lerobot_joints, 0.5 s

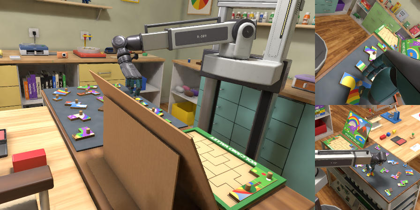R joints 43 79 103 31 -99 -122, 476 -276 55, -1 0 -100, 19 98 0, 24, tips 14 29 122, 24 67 123, 6 67 123, -9 31 78, -18 32 70. Torso joints 645. Base. Camera 1194 398 360, -76 -56 -34, -62 78 9
{"j1.pos": 42.7, "j2.pos": 79.1, "j3.pos": 103.0, "j4.pos": 31.2, "j5.pos": -99.3, "j6.pos": -121.8, "grip.pos": 25, "thumb_x.pos": 14.5, "thumb_y.pos": 28.5, "thumb_z.pos": 121.9, "index_x.pos": 23.5, "index_y.pos": 66.9, "index_z.pos": 123.0, "middle_x.pos": 6.3, "middle_y.pos": 67.2, "middle_z.pos": 122.7, "ring_x.pos": -8.6, "ring_y.pos": 31.0, "ring_z.pos": 78.2, "little_x.pos": -18.3, "little_y.pos": 32.1, "little_z.pos": 70.4, "t1.pos": 645.3, "forward.pos": 0.0, "left.pos": 0.0, "turn_left.pos": 0.0}

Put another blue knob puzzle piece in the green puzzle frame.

{"j1.pos": 42.7, "j2.pos": 78.4, "j3.pos": 103.3, "j4.pos": 31.2, "j5.pos": -98.8, "j6.pos": -122.1, "grip.pos": 26, "thumb_x.pos": 14.6, "thumb_y.pos": 28.4, "thumb_z.pos": 122.0, "index_x.pos": 23.6, "index_y.pos": 67.5, "index_z.pos": 123.0, "middle_x.pos": 6.3, "middle_y.pos": 67.3, "middle_z.pos": 122.7, "ring_x.pos": -8.6, "ring_y.pos": 31.6, "ring_z.pos": 76.8, "little_x.pos": -17.4, "little_y.pos": 32.5, "little_z.pos": 70.7, "t1.pos": 645.3, "forward.pos": 0.2, "left.pos": -0.1, "turn_left.pos": 0.0}
